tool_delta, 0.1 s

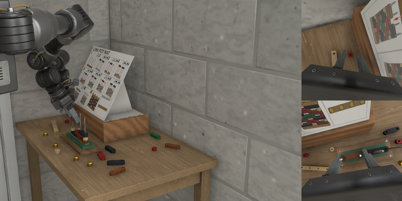R -324 487 1513, 40 88 25, 53 0 -85, 64. L -413 522 1748, -2 88 47, 100 1 4, 34. Camera 589, 0 26 96, 100 1 0

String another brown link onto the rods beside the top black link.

R487500523500500500489 L495501508500500500500
